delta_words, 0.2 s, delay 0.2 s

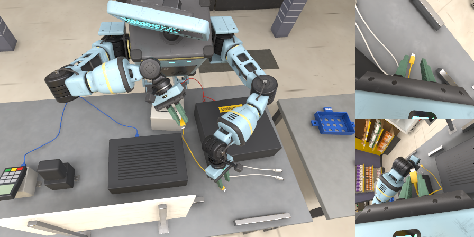R 49 698 418, 53 63 -57, -81 58 -11, 16. L 236 938 271, 32 88 -34, -73 0 -69, 32. Base. Camera 1012, 4 85 52, 100 -5 0

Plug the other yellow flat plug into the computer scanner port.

R right 0 close 16 L left 1 down 12 away 1 tipaway 0 B500500500
